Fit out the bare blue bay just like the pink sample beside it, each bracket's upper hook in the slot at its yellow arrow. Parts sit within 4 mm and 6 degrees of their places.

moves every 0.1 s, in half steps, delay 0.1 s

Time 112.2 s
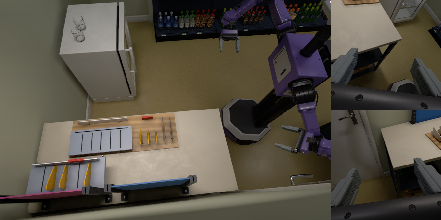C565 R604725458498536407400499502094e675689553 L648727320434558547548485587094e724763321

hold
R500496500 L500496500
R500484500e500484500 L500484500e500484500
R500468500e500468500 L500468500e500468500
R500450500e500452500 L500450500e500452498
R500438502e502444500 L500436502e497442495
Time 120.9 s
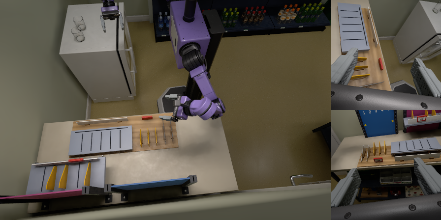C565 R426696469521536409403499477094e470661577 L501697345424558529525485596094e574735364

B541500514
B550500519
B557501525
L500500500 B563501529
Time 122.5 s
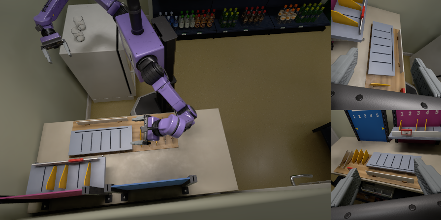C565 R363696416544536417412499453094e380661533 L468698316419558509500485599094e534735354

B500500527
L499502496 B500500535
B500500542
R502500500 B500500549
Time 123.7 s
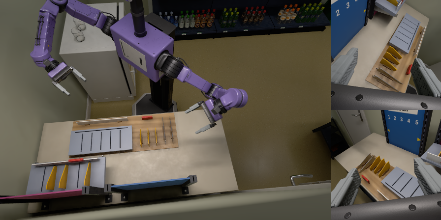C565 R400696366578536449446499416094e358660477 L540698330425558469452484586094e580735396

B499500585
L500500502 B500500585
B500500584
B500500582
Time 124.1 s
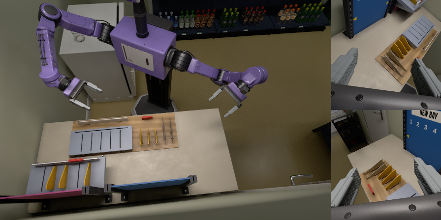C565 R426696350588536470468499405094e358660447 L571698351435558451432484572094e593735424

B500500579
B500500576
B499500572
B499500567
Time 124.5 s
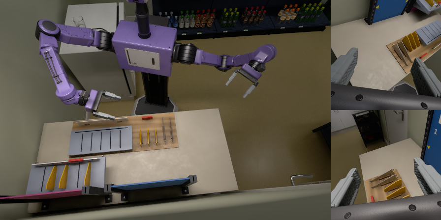C565 R453696342593536491490499400094e364660421 L594698375448558438418484555094e599735451

B500500560
B500500554
L497498497 B500500547
R496500501 B500500540
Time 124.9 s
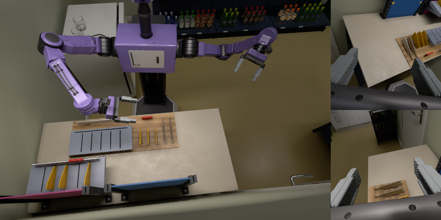C565 R473696340593536506507499400094e373660403 L607698396459558430410484540094e599735471

B500500532
B500500524
L498500499 B500500516
R496500499
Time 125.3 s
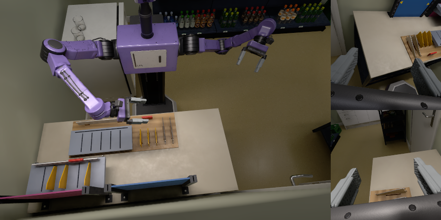C565 R482696340592536513515499401094e377660395 L611698406464558427407485533094e598735480

hold
R498500499
hold
L500500500
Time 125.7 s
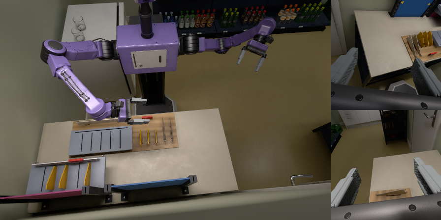C565 R482696340592536513515499401094e377661395 L611698406464558427407485533094e598735481

hold
hold
hold
R504512499500506502500 L501504485505494497500
R508524500503514503492 L503510470511488495493
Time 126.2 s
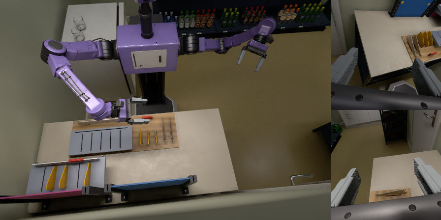C565 R482696340592536513515499401094e377660395 L611698405465558427407484533094e598735480

R515544502506526507500 L506518449518478489500
R519558501506536509489 L506524433524472488488
R521570501507542511500 L507528422527468485500
R521574501509544510495 L506530418529466483495
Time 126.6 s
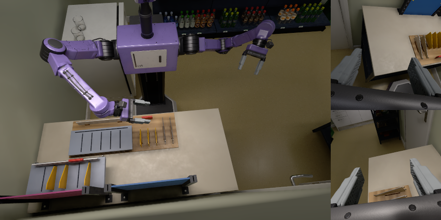C565 R484702340592538503503502400081e377659396 L612701398474566430403486522082e600732479

R521574503509546510500 L504532415526464481500
R521574503509546510495 L496536410524464480493
R519574503509546512500 L488542402519466479500
R519576501509546512495 L478548396515468476493
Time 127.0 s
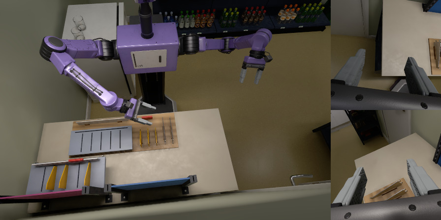C565 R489716340587545479473507404071e379658396 L612707382497580439400496498070e606723472

R519576501509546512500 L467554393508470475500
R519574501507546511494 L455558392504474476495
R517574504507544511500 L442562397499480480500
R517574504507544511495 L431566404496486483494
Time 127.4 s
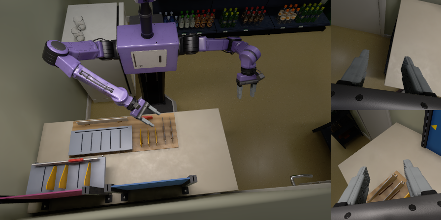C565 R492727341577551462452509413060e381660392 L608715367516582445402508483058e609716466

R516574504509546510500e562518450 L421570413490492486500
R518572506509546510495 L412572419489498490495
R518572506509546510500 L407578430486502495500
R518574506509546510495 L403582440487504499496
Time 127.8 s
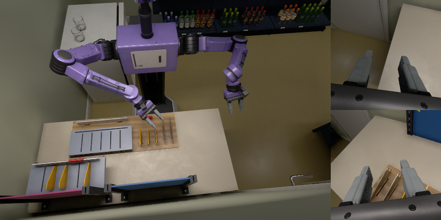C565 R495741342560558445428509431050e394664381 L594727350528578444404517476047e612705454

R516574506509546510500 L398586453488508503500
R515574509507544511495 L396590464489510507496
R515572509507544511500 L393596475491512513500
R515572511509544510495 L393598483491512515496
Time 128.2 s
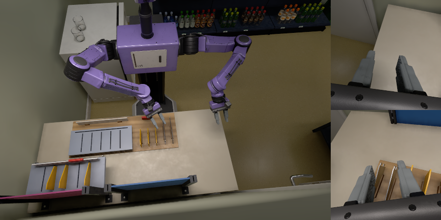C565 R498754342540564435412507452040e412667376 L578742342525574438403514479039e612697444

R515574511509546510500e615530488 L392600488492514516500
R515574511509544512496 L390600490492514516497
R513568511507540511500 L399594490493514514500
R513558509506534509500 L409584492493512514500
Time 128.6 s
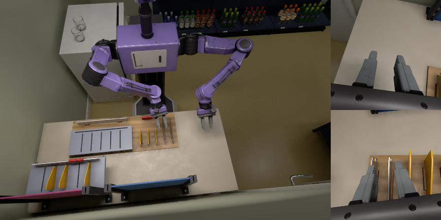C565 R500766344519570431403503477031e430673374 L560758340514573433401505485032e609694431

R508540508505524505500 L437560495
R503524505 L465536498
L485514499499502502500
hold
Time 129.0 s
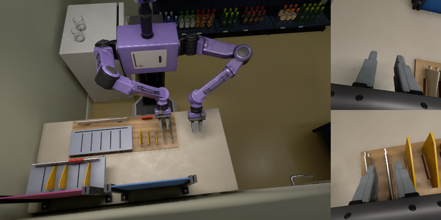C565 R502773345507572431401500490031e436677373 L550768339508572431401500489032e607695424

R500500500
hold
hold
R501514496
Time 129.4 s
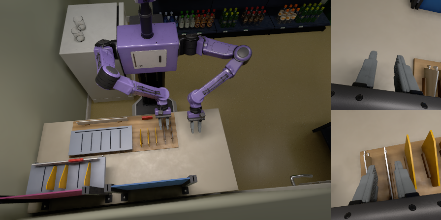C565 R502773345507572431401500490031e436677373 L550768339507572431401500489032e607695424

R500528492
R501550485
R501564479498502500494
R502566483 L500500500
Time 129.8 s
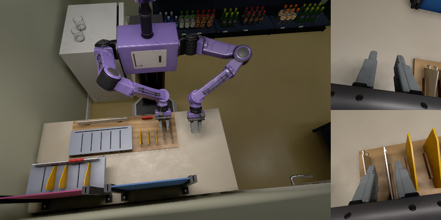C565 R502777344507572431401500490031e437680373 L550768339507572431401500489032e607695424

R501558489
R501542496
R500528498
R500514500
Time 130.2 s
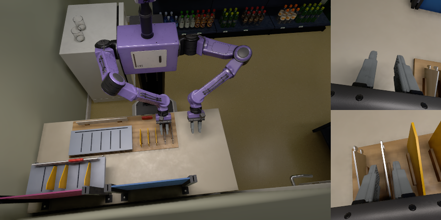C565 R502787341506571430400500491025e441688371 L550768339507572431401500489032e607695424

R500506500500500500497
hold
R498500500500500500474
hold
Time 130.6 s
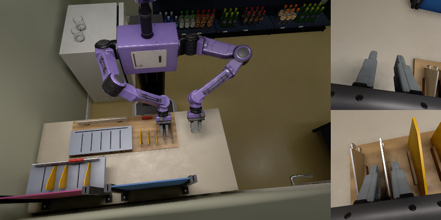C565 R502789341506571430400500491022e441689371 L550768339507572431401500489032e607695424

hold
R500500500
hold
hold
R500484500
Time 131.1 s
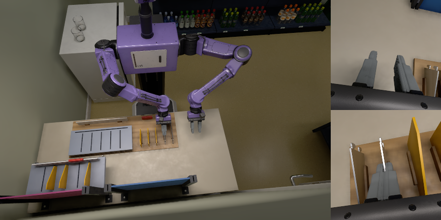C565 R502789341506571430400500491002e441689371 L550768339507572431401500489032e607695424

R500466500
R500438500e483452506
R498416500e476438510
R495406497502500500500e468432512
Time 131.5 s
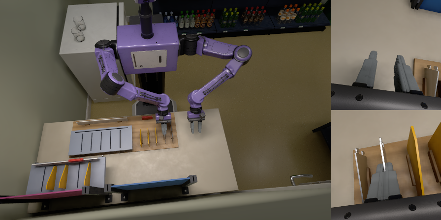C565 R502781341507571430400500491002e438683372 L550768339507572431401500489032e607695424

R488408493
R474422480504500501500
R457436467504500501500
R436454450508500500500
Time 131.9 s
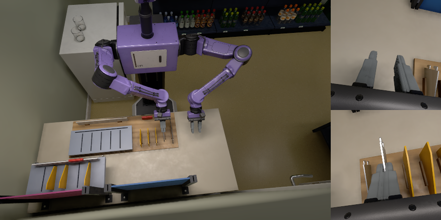C565 R498767339506573432400500490002e430673373 L550768339507572431401500489032e607695424

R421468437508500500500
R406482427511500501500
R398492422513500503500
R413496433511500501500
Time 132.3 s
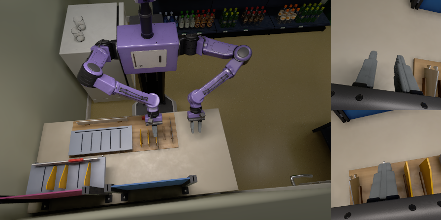C565 R484763327506577436400500490000e413671373 L550768339507572431401500489032e607695424

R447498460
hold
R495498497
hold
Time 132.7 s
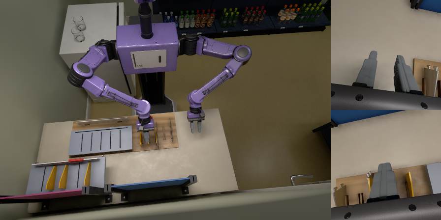C565 R477762322506579439401500490000e407672374 L550768339507572431401500489032e607695424

hold
hold
R502508518506500499510
R510518541512500499511
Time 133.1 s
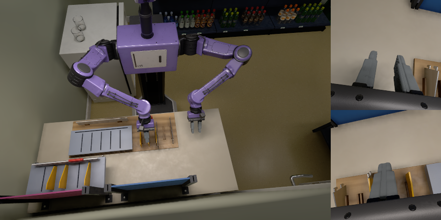C565 R477763323506579439400500490010e407672374 L550768339507572431401500489032e607695424

R518532574522498499500
R525542599530498497508
R529550616536498497500
R529552625538498497507
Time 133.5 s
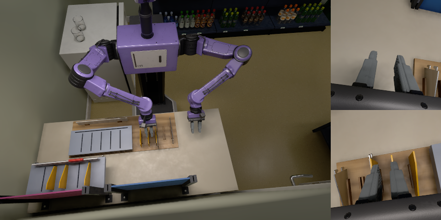C565 R481769337508587451401503490019e407674372 L550768339507572431401500489032e607695424

R529550625540498496500
R528548621538498497503
R524542597532498496500
R518534572524498498500
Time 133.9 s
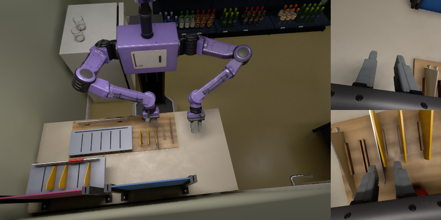C565 R486777357510595471401507490029e409680370 L550768339507572431401500489032e607695424

R510522541
R504512517
hold
hold
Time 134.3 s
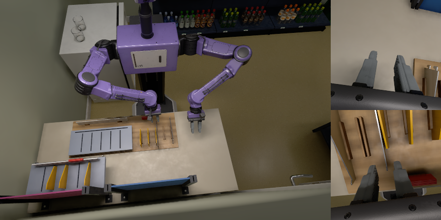C565 R487780362511597477401508489029e410682369 L550768339507572431401500489032e607695424

hold
R501508498500500500497
R503516495
R504530493500500500494
R506540490500502500493
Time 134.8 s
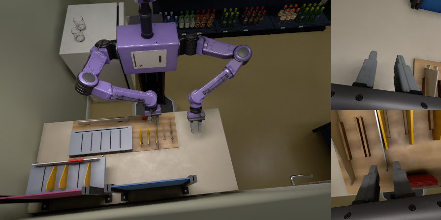C565 R487782361511597477401508490020e411684369 L550768339507572431401500489032e607695424

R507542488
R506540490e523520494
R504536491499500502500e519516495
R502534493e517518496
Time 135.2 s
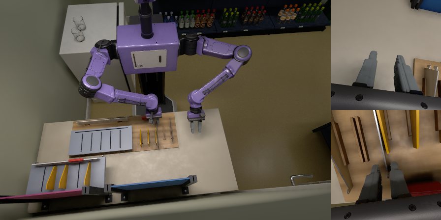C565 R488788360510597477401508491019e414688367 L550768339507572431401500489032e607695424

R502532493e516518496
R502530493e509522496
R502526493e505516497
R503518495
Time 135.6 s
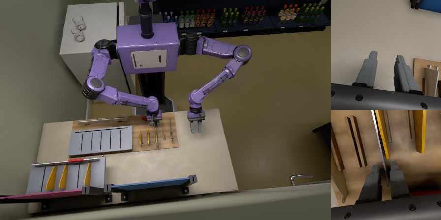C565 R489794358509597477401507490019e417691367 L550768339507572431401500489032e607695424

R501510498
hold
hold
R500500500500500500481
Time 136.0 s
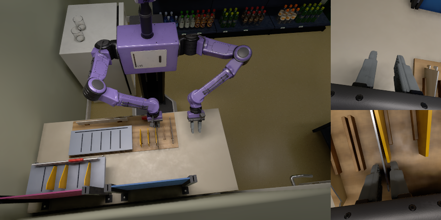C565 R489796358509597476401507490019e417692367 L550768339507572431401500489032e607695424

hold
hold
hold
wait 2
R505496511500500502500
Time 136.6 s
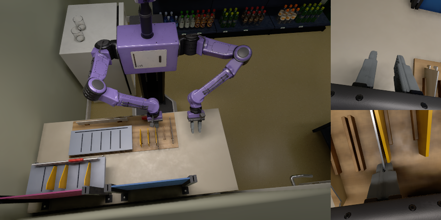C565 R489796358509597476401507490002e417692367 L550768339507572431401500489032e607695424

R512490522500500506500
R519490536499500511500
R523494542497500513500
R518502533
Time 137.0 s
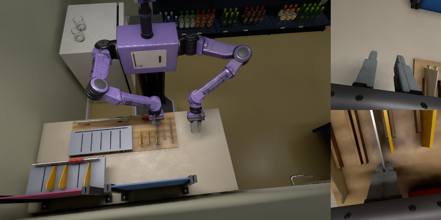C565 R492795363504597476400502490002e423691367 L550768339507572431401500489032e607695424

R509506518499500504510
R501506506498500500506
R498502500
R500498492494498500500
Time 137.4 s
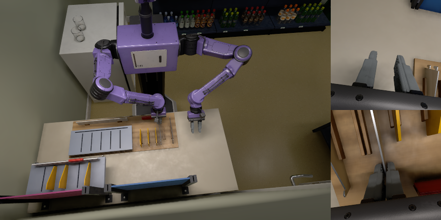C565 R493795365503597475400500490007e426691367 L550768339507572431401500489032e607695424

R501494481489500499500
R504492468479500499500
R505488455472500497500
R507486445466500496500
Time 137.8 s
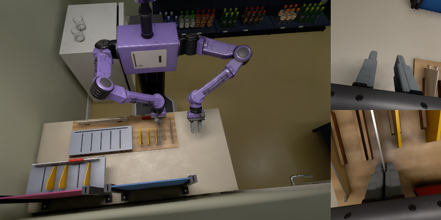C565 R493794360503594466401500490007e427690368 L550768339507572431401500489032e607695424

R506484441464500497500
R506482441462500497500
R506482443462500495500
R506482443462500495500
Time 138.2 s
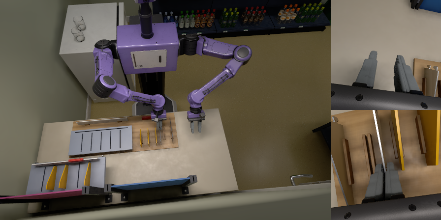C565 R494792350505585447400500490007e431687369 L550768339507572431401500489032e607695424

R505482445464500497500
R505484453470500497500e529492509
R504488466477500498500e525492508
R503492481
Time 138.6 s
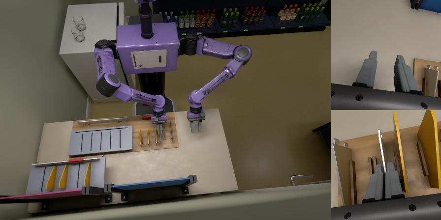C565 R495789342507574433400500490007e436686370 L550768339507572431401500489032e607695424

R500496492
hold
R498500499498500500493
hold
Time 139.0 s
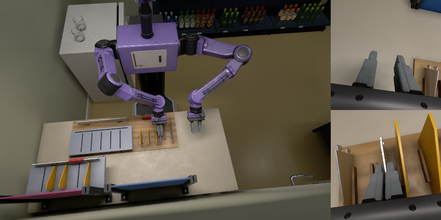C565 R495788341507572431400500490002e437686371 L550768339507572431401500489032e607695424

hold
R500500500500500500500
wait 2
R500484500
R500464500
R500434500
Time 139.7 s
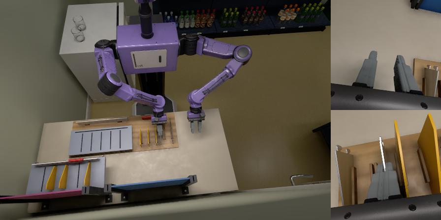C565 R495787341507572431401500490002e436684371 L550768339507572431401500489032e607695424

R498412500
R493404498
R485408489502500500500
R470422472504500501500
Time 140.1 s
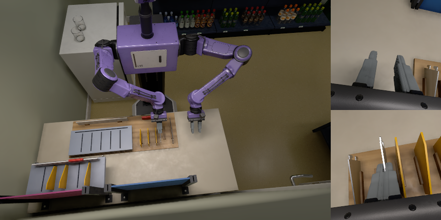C565 R495774341507572431400500490002e430675373 L550768339507572431401500489032e607695424

R454436458506500500500e429458511
R432456441509500502500e416470509
R414472429511500501500e405484507
R401484417513500501500e399496507
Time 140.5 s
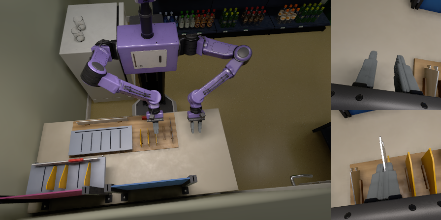C565 R487764334507575434401500490002e416669374 L550768339507572431401500489032e607695424

R396488412515502501500
R393492409515502501500
R395492411515500502500
R395492411515500502500
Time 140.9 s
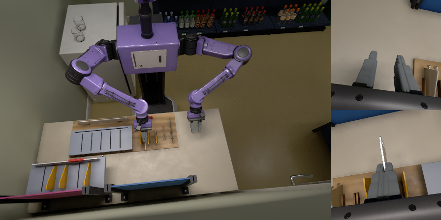C565 R469762319506580440400500490002e400670376 L550768339507572431401500489032e607695424

R395490411515500502500
R395492411513500501500
R399492410513500501500
R410496411511500501500
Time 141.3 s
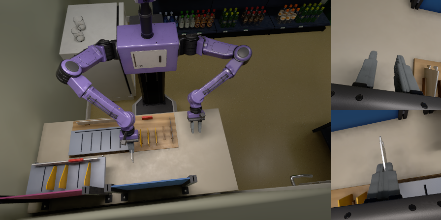C565 R452761304505585448401500490002e390674378 L550768339507572431401500489032e607695424

R426496411509500502500
R449502412506500500500
R473504414504500501500
R490506420
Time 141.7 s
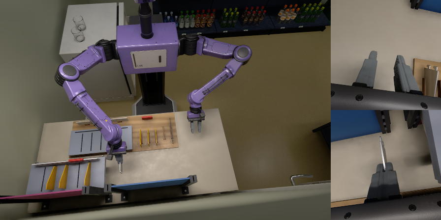C565 R441761291505588452400500490002e389678376 L550768339507572431401500489032e607695424

R500508432
R505508453
R504506476
hold
